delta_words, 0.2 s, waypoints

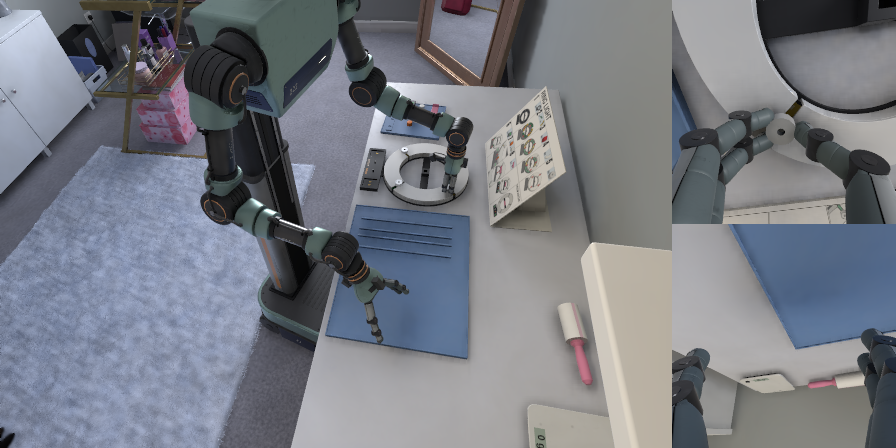R 61 984 509, 49 83 -26, 46 0 89, 126, tips 0 -75 146, 12 74 147, -12 74 147. L 312 1077 1035, 0 100 0, 39 0 92, 16, tips 0 16 145, 12 -17 147, -12 -16 147. Base. Camera 1121, -6 77 64, 100 8 0

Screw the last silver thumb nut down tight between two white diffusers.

R right 0 tipaway 0t500500500i500500500m500500500 L away 1 tipaway 0 open 4t500502500i500497500m500498500 B500500500
